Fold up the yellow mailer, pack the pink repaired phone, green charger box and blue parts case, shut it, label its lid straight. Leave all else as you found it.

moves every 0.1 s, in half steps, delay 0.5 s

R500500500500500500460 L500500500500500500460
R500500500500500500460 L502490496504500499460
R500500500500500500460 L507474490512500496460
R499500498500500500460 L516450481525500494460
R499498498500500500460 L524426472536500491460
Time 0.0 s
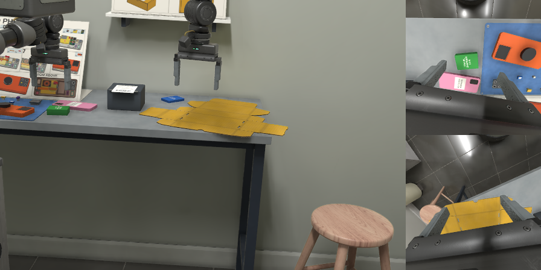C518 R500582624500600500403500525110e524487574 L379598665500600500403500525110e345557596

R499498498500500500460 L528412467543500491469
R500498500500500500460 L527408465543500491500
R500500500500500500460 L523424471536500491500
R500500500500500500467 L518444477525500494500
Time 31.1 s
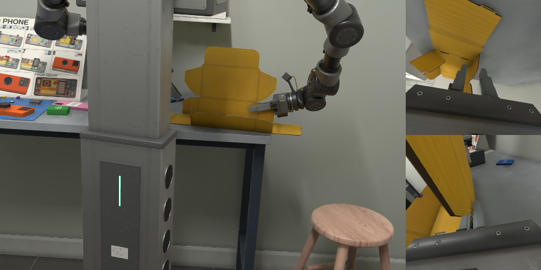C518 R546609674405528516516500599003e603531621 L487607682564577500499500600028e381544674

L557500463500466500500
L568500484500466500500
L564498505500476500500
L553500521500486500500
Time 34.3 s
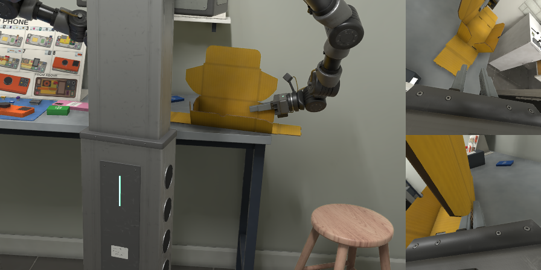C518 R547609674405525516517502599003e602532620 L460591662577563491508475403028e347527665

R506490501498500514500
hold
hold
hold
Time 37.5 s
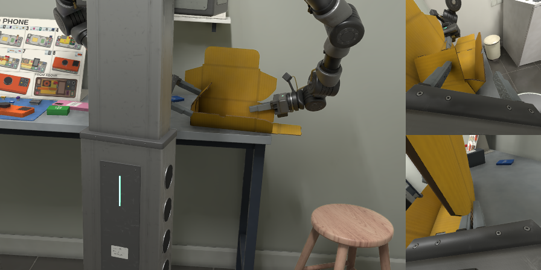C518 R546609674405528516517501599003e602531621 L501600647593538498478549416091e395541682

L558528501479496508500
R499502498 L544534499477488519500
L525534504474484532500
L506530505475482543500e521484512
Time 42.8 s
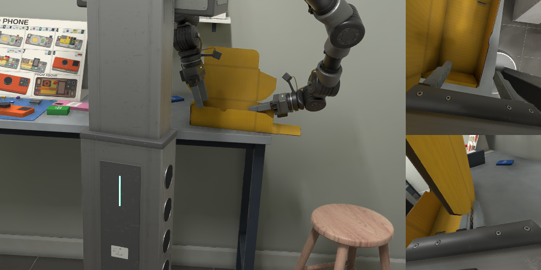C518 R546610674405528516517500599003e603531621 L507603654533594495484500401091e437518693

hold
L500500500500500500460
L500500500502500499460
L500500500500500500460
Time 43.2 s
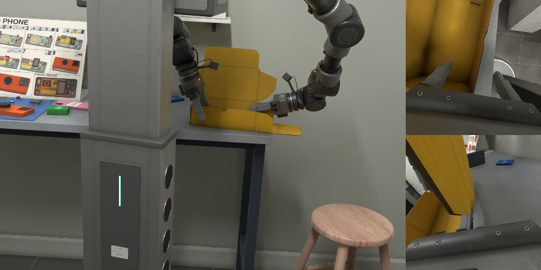C518 R546610674405528516517500599003e603531621 L509612650541591493484500401091e431527690

L500500500500500500460
L501500502500500500460
L501500502500500500460
L500500500500500500460
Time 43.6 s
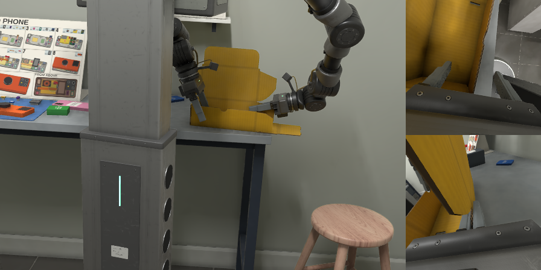C518 R546610674405528516517500599003e603531621 L509612650541591493484500401086e431527690

L500500500500500500473
hold
hold
hold
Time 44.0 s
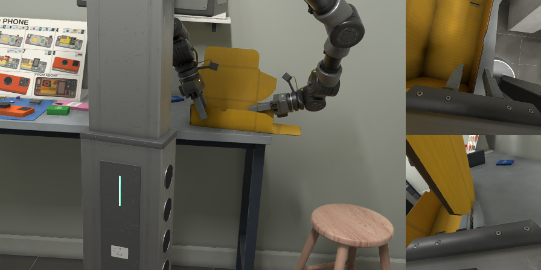C518 R546610674405528516517500599003e603531621 L509612650542591493484500401035e431527690

hold
R500500500
hold
hold
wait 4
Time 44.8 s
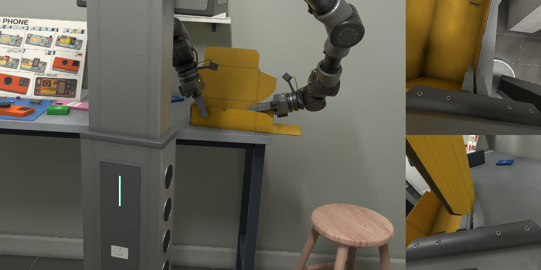C518 R546610674405528516517500599003e603531621 L509612650542591493483500401003e431527690

hold
R500500500500500500525
hold
hold
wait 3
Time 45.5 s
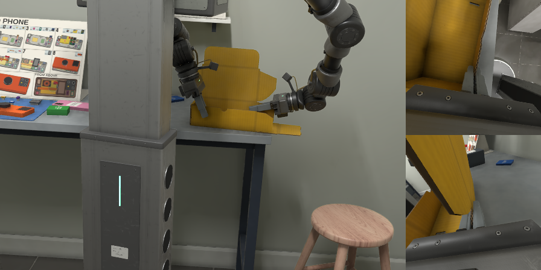C518 R546610674405528516517500599003e603530621 L509612650541591493483500401003e431527690

R504500499500500497500
R525500497499500488500
R552500493498500477500
R576500488495500464500
R577502480493502453500
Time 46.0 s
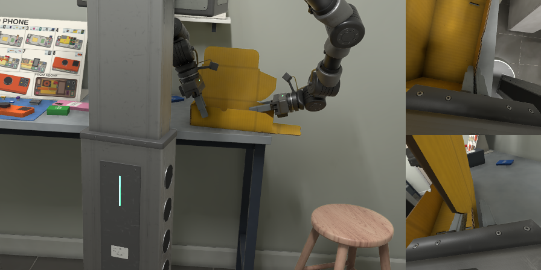C518 R546610674405528516517500599028e603530621 L509612650541591493484500401003e431527690

R554508465487508442500e552398496
R517512450486514438500e550418473
R487508442487526450500e543454448
R468504447491536467500
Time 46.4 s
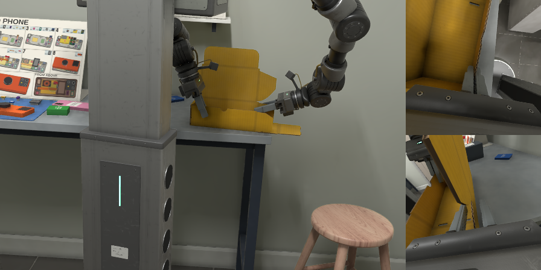C518 R553610673409537516517500599028e606526621 L509612650541591493484500401003e431527690

R450502460495546486500
R440502480498550497500
R435500503500550500500
R439498523500544500500
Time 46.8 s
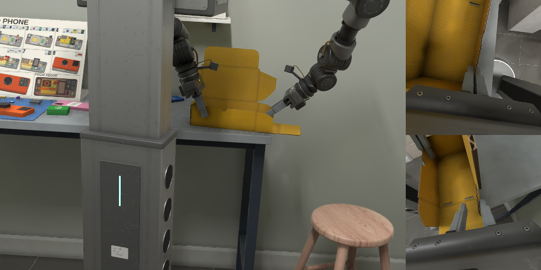C518 R561611666430570517524500597028e616508619 L509612650541591493483500401003e431527690

R451498534501528502500
R466500535
R482502523
R496496508
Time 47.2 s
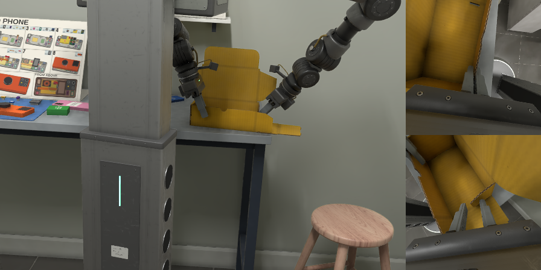C518 R552612659446577534553500585028e620509609 L509612650541591493484500401003e431527690

R512480496501490502500
R528458487502478503500
R547438470502462503500
R559436446502448503500
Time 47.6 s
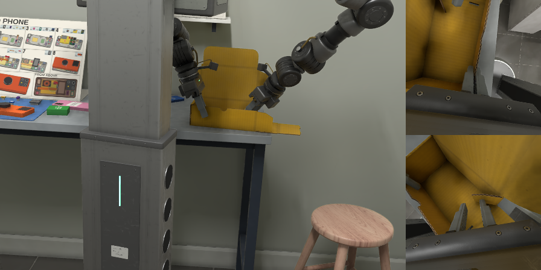C518 R543611665452577542566500575028e617515611 L509612650541591494484500401003e431527690

R563456413500436500500e531430467
R556490394498436497500e520458470
R535528397498454497500e508496474
R516554424499476498500e498524484
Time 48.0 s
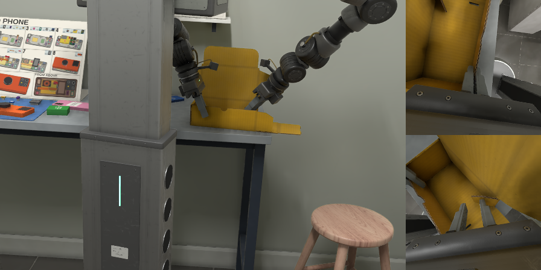C518 R546606664447576538559500581027e619511610 L509612650542591494484500401003e431527690

R504560479499490498500e486536515
R502550533e478536541
R500530567e476526555
R496514568
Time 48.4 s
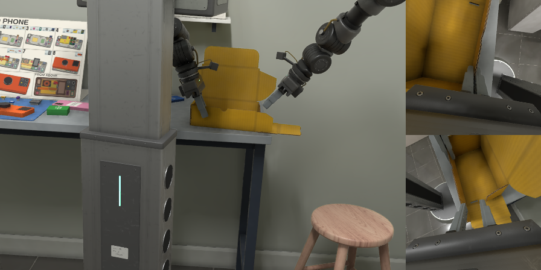C518 R557600647437576515523499597028e625499603 L509612650541591493484500401003e431527690

R478504564500500500500
R460500550
R444500529
R438498507
